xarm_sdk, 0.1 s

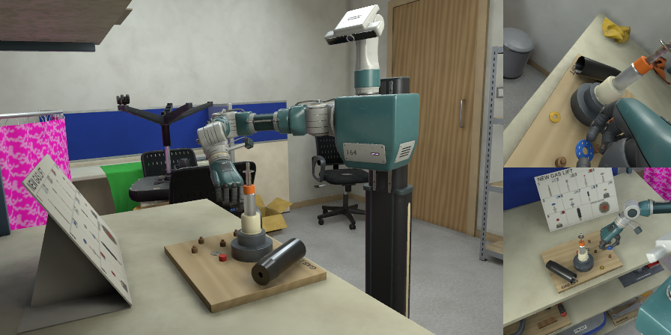R 472 -160 89, 0 1 -100, 38 93 1, 11, tips 17 28 107, 18 64 108, 6 43 67, -9 40 59, -21 40 54. Camera 1146 587 384, -70 -70 -17, -70 71 -5
arm.set_servo_cartesian([471.7, -160.5, 89.0, 179.3, -0.2, 157.9])
arm.set_gripper_position(99)
arm.move_thumb(17.3, 27.6, 107.1)
arm.move_index(18.0, 64.2, 108.4)
arm.move_middle(6.1, 43.3, 66.5)
arm.move_ring(-9.4, 39.9, 59.3)
arm.move_little(-21.4, 40.4, 53.8)

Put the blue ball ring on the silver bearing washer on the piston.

arm.set_servo_cartesian([477.2, -148.8, 138.9, 179.3, -0.3, 155.1])
arm.set_gripper_position(0)
arm.move_thumb(17.4, 30.9, 105.5)
arm.move_index(18.8, 59.1, 106.2)
arm.move_middle(6.0, 43.7, 65.4)
arm.move_ring(-10.4, 40.9, 57.8)
arm.move_little(-21.4, 41.3, 52.0)
